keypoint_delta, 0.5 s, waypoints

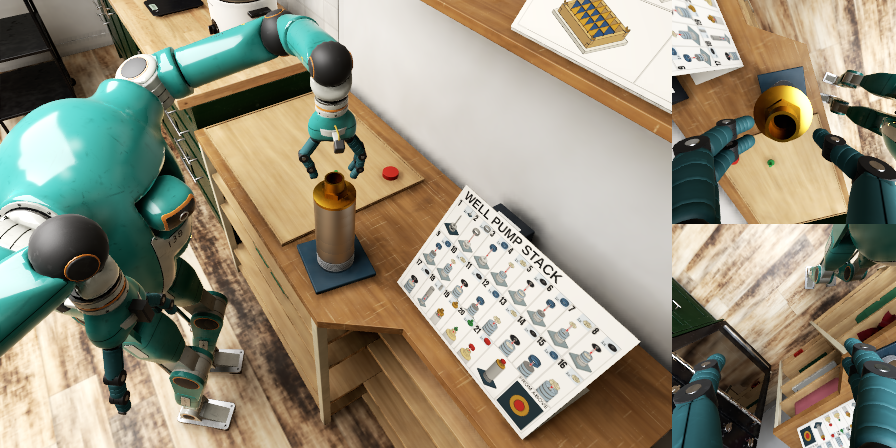R -276 595 283, 0 100 -1, 10 1 99, 126, tips 0 -75 146, 12 74 147, -12 74 147. L -9 615 687, 1 100 -1, -99 1 -13, 64, tips 0 41 145, 12 -40 147, -12 -40 147. Base. Camera 1730, 0 75 66, 100 1 0

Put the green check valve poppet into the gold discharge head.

L500485502520500503480500498t500488501i500512500m500512500 B500500500
